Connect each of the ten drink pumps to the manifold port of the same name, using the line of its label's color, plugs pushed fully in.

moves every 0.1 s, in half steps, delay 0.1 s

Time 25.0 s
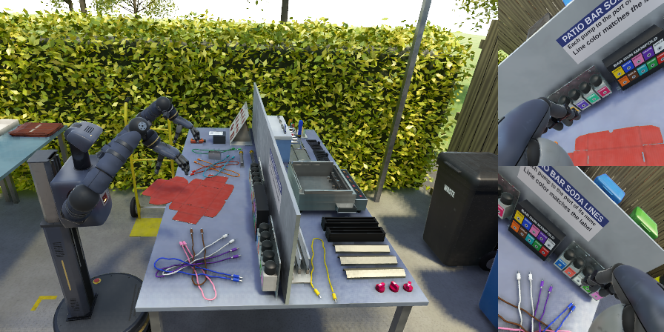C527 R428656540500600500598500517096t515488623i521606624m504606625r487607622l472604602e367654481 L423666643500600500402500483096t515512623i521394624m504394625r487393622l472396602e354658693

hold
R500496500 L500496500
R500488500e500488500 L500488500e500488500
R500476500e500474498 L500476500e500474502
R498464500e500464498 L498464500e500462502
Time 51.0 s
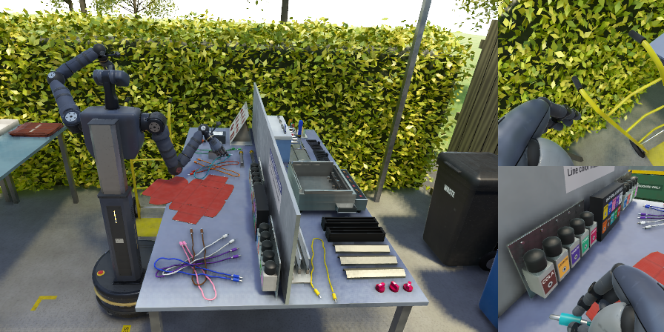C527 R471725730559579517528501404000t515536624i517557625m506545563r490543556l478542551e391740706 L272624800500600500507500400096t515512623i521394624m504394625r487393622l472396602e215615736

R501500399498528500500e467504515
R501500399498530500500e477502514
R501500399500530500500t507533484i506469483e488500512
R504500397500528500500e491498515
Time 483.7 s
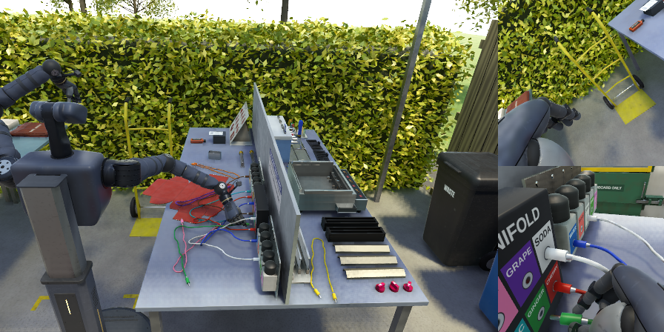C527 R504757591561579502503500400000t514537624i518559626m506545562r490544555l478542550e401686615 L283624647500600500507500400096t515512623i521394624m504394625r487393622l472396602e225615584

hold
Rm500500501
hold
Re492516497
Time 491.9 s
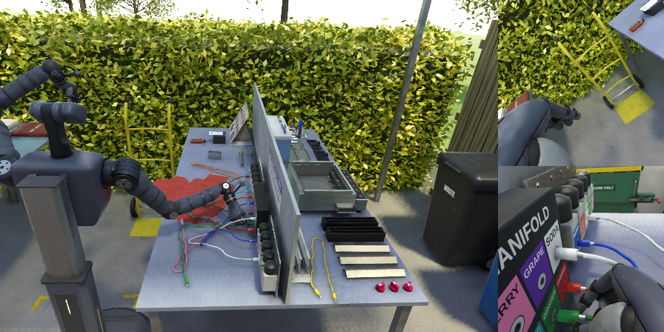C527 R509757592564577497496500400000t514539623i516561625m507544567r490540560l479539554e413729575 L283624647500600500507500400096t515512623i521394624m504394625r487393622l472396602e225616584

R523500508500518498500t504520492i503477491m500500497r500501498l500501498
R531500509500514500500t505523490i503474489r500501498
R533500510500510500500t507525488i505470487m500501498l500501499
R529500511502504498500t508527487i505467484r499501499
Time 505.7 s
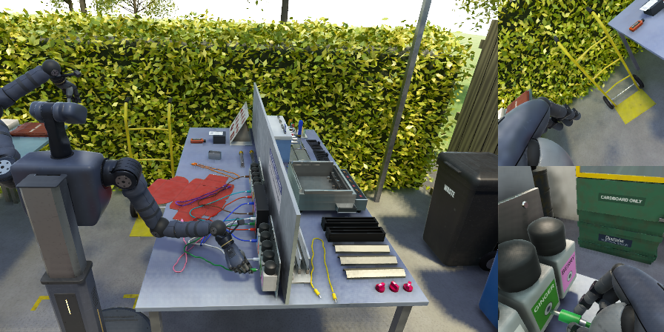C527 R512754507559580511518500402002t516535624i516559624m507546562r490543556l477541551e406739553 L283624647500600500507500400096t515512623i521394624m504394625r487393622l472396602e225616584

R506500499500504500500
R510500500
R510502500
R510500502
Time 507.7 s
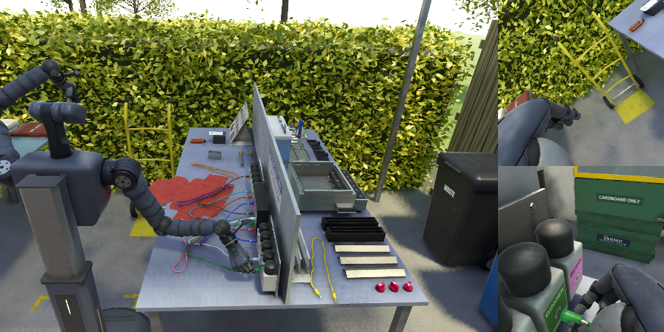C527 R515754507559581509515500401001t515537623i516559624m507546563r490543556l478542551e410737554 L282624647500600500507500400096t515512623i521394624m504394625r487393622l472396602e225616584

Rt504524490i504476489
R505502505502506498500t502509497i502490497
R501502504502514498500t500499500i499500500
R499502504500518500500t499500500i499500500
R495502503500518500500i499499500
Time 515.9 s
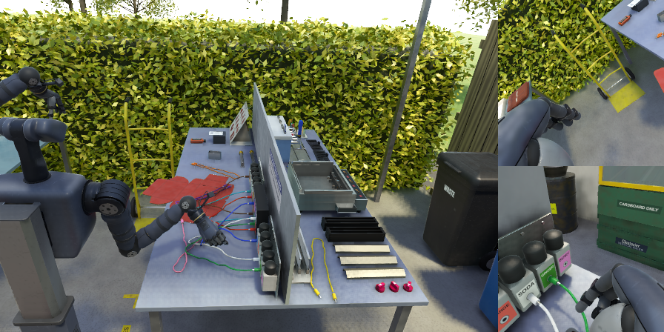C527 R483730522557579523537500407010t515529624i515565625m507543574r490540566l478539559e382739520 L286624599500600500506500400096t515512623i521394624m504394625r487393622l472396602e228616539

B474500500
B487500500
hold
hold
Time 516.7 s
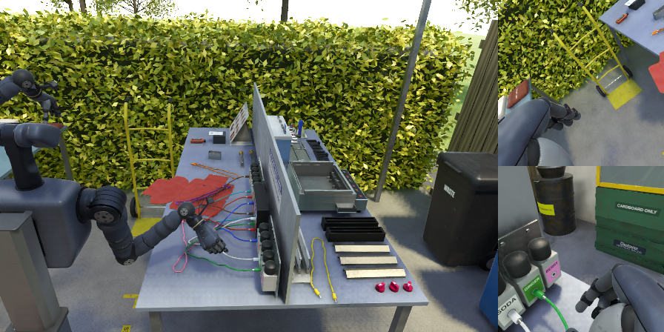C527 R484731513557579523537500407010t515529624i515565625m507543574r490540566l478539559e383739508 L287624590500600500506500400096t515512623i521394624m504394625r487393622l472396602e229616527

hold
hold
hold
R491500527500490498500e502508476
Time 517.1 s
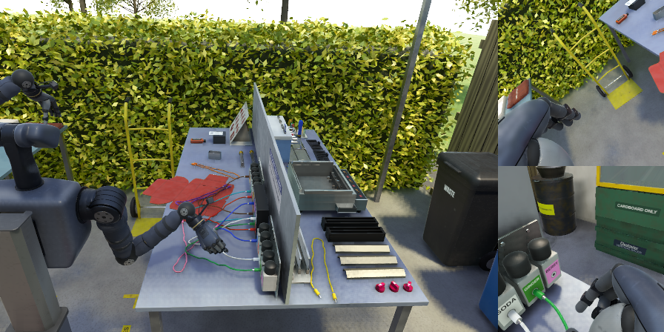C527 R484731513557579523537500407010t515529624i515565625m507543574r490540566l478539559e383739508 L287624590500600500506500400096t515512623i521394624m504394625r487393622l472396602e229616527

R484498556501480496500e510514453
R479498573500476498500e524514445
R477500583502472500500e523508461
R477502587502466500500e509504485
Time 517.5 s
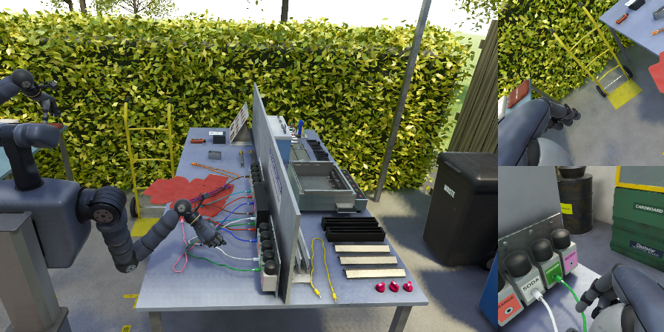C527 R481730524556578530548499412010t515529624i515565625m507543574r490540566l478539559e385742500 L287624590500600500506500400096t515512623i521394624m504394625r487393622l472396602e229616527

R476500589500464500500e505502497
R477498587500464500500e528502480
R477498585500462500500e558502461
R475504585502462500500e570500457
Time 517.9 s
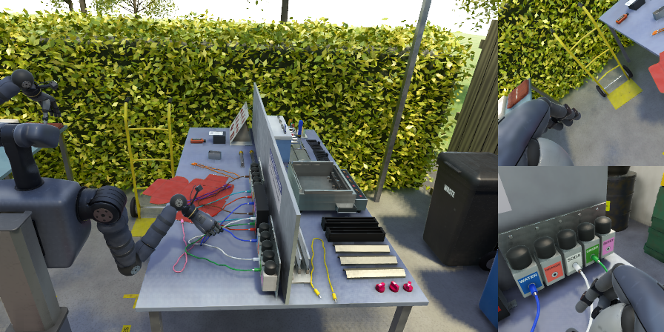C527 R474730547545578545571499430010t515529624i515565625m507543574r490540566l478539559e389742496 L286624590500600500506500400096t515512623i521394624m504394625r487393622l472396602e229616527

R469508584502466502500e575494464
R464514581500468502500e568490473
R458520578500470500500e539492488
R454520577502470500500e511498504
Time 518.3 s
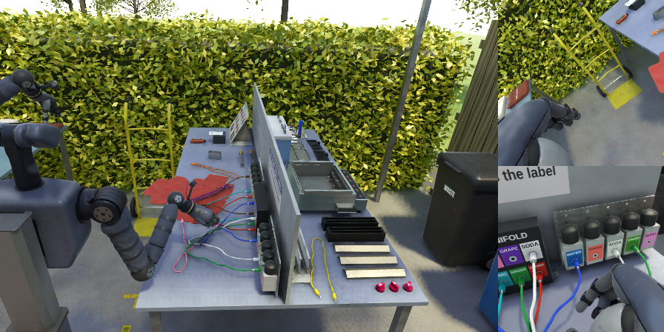C527 R466733565532578554587499450010t515529624i515565625m507543574r490540566l478539559e404741489 L287624590500600500506500400096t515512623i521394624m504394625r487393622l472396602e229616527

R454518577502468500500e502498513
R459520574500464500500e504498511
R461520570500462500500e502498511
R462518568502462500500e498498514
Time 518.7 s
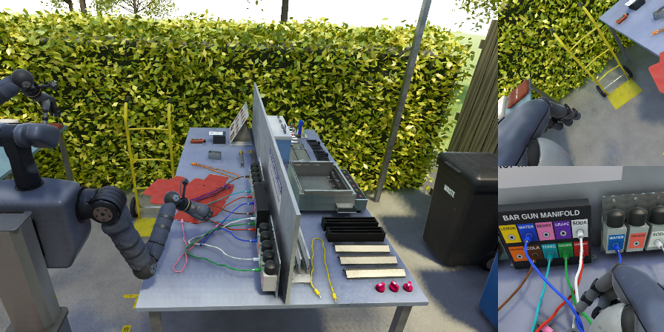C527 R457737580519578560595499470010t515529624i515565625m507543574r490540566l478539559e406741491 L286624590500600500506500400096t515512623i521394624m504394625r487393622l472396602e229616527

R462520568502464502500
R454526557500464500500
R448532542500464500500
R441542522502464500500
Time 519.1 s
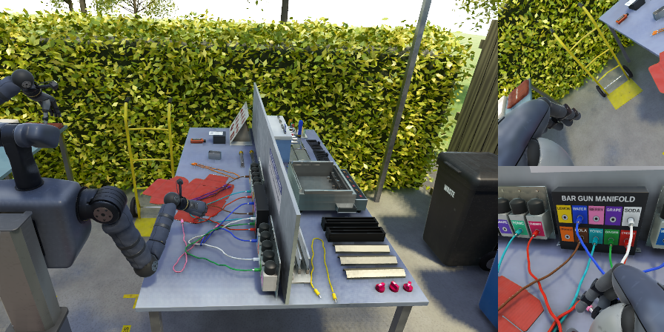C527 R446742595501578563600500498010t515529624i515565625m507543574r490540566l478539559e406740494 L287624590500600500506500400096t515512623i521394624m504394625r487393622l472396602e229616527

R438548507502466500500
R435550503500468500500e505502458
R435550503500468500500
R440546504498472500500
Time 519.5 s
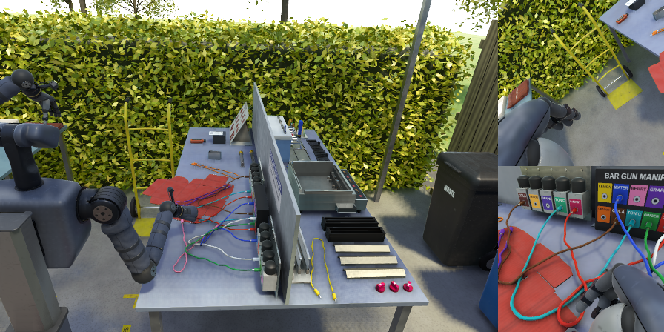C527 R430754598483578560596500527010t515529624i515565625m507543574r490540566l478539559e407741486 L287624590500600500506500400096t515512623i521394624m504394625r487393622l472396602e229616527

R451538504496478499500
R471522503498486500500
R492506501
hold
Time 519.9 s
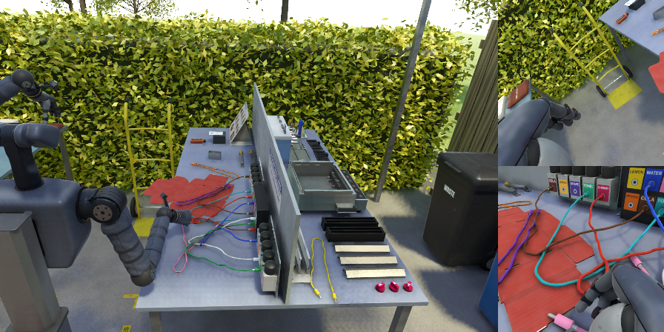C527 R421760599475579556592500540010t515529624i515565625m507543574r490540566l478539559e407741482 L287624590500600500506500400096t515512623i521394624m504394625r487393622l472396602e229616527

hold
R499504506500508502500
R498510512499514504500
R497514516499518504500e484504524
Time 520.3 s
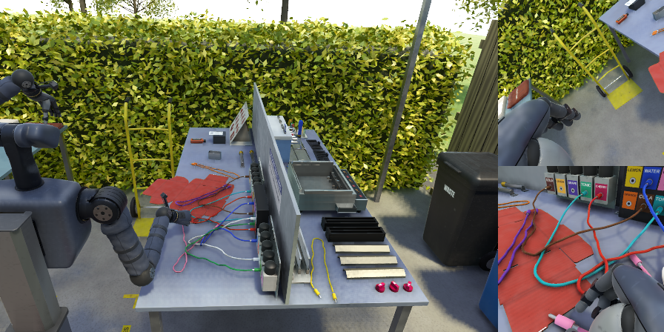C527 R421761600477579557593501537010t515529624i515565625m507543574r490540566l478539559e406741483 L287624590500600500506500400096t515512623i521394624m504394625r487393622l472396602e229616527

R497514516500518502500e498500524
R500518510498512502500e500498514
R501522504e497500506
R500522500500502500500e494502497
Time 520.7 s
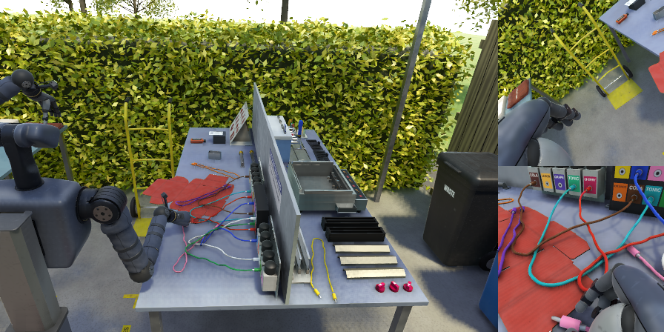C527 R421765603481579559596503527010t515529624i515565625m507543574r490540566l478539559e404741488 L287624590500600500506500400096t515512623i521394624m504394625r487393622l472396602e229616527

R498520498
R498512500
R500504500
hold
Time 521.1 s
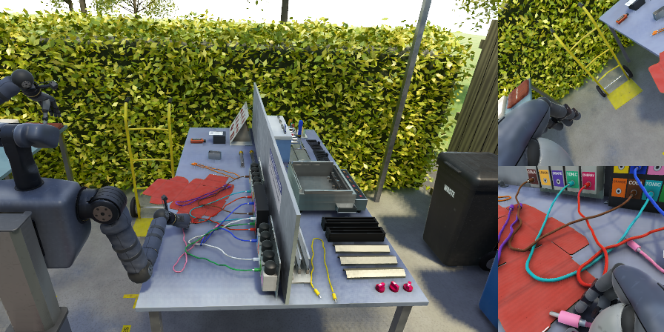C527 R421768602482579559596503526010t515529624i515565625m507543574r490540566l478539559e403742487 L286624590500600500506500400096t515512623i521394624m504394625r487393622l472396602e229616527

hold
Rt500504500i501496500
hold
R500504500i501496500
R500504500t500503500i500496500
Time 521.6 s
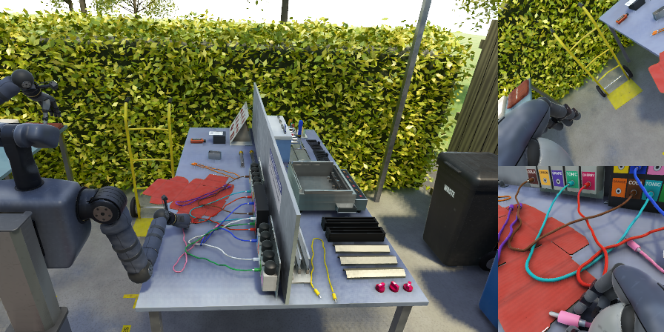C527 R421768602482579559596503526007t515531624i516563625m507543574r490540566l478539559e403742487 L287624590500600500506500400096t515512623i521394624m504394625r487393622l472396602e229616527

Rt500503500i500496500
Ri500495500
Rt500499500i500499500
Rt501512496i502487495m500500498r500500499l501501499
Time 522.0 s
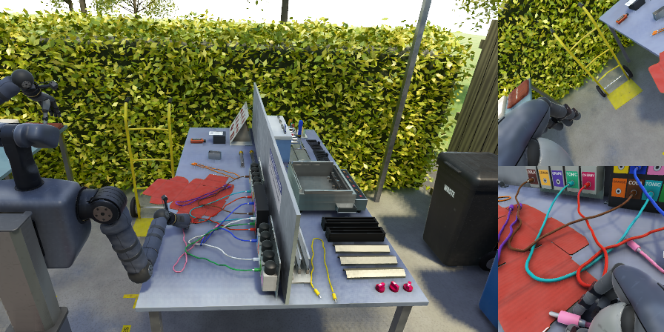C527 R421768602482579559596503526003t515533624i516560626m507543574r490540566l478539559e403742487 L287624590500600500506500400096t515512623i521394624m504394625r487393622l472396602e229616527

Rt502525490i504475488m500500497r500500497l501500497
Rt504533484i506468483
Ri505470484m500500497r500500497l501500497
Rt504532485m500500497r500500497l501500497
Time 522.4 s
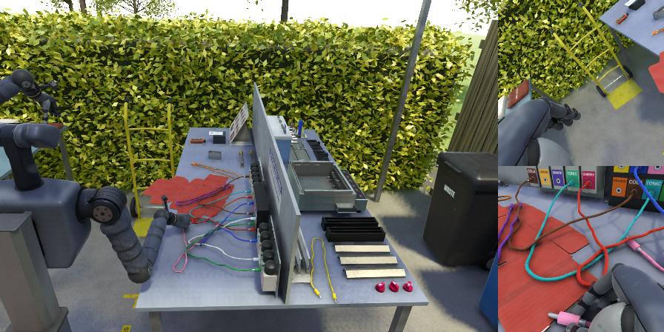C527 R421768602482579559596503526000t516535623i517557625m507543572r490540563l479539557e403742487 L286624590500600500506500400096t515512623i521394624m504394625r487393622l472396602e229616527

Rm500500497
Rm500500497r500500497l500500498
hold
R493492495500502498500m500500497r500501497l500501498e509498495
R480472488503504496500e514498488
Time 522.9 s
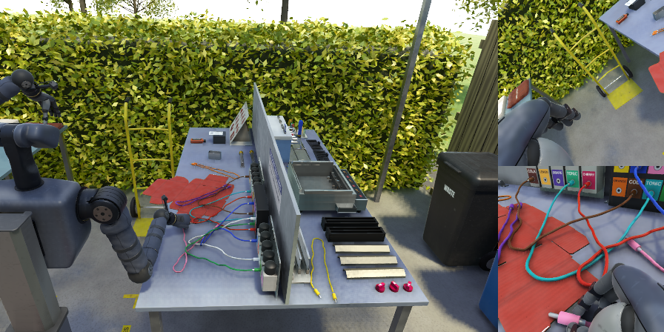C527 R421768602482579559596503526000t516535624i517557625m507544568r490540560l479539554e403742487 L286624590500600500506500400096t515512623i521394624m504394625r487393622l472396602e229616527

R469448482505504497500t503525489i504476488m500500497r500501498l500501498e504500489
R463432477t502517494i502484494m500500497r500501498e492502490
R472420477502500500500t503514495i502487495l500501499e492502499
R489414480t504518493i503483493m500501498r499501499e503498509
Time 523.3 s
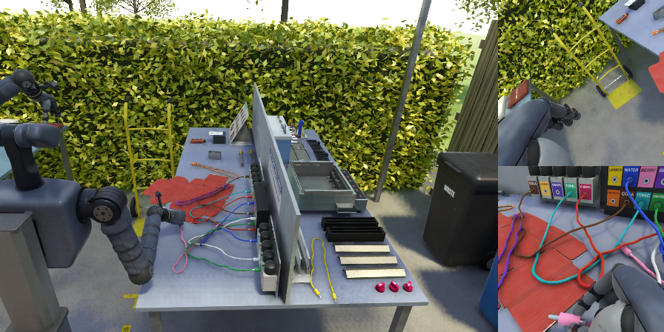C527 R415758599485578561597500524000t514535624i516557625m507544564r490541557l479540552e403742485 L287624590500600500506500400096t515512623i521394624m504394625r487393622l472396602e229616527

R503412482500502500500t504521492i504479491r499501499e511496518
R507410483t504524490i503476489r499502499l500501500e511496528
R518416481500506500500t504527488i504473487e509496532
R534430478500516500500t505530486i506471485e509494530
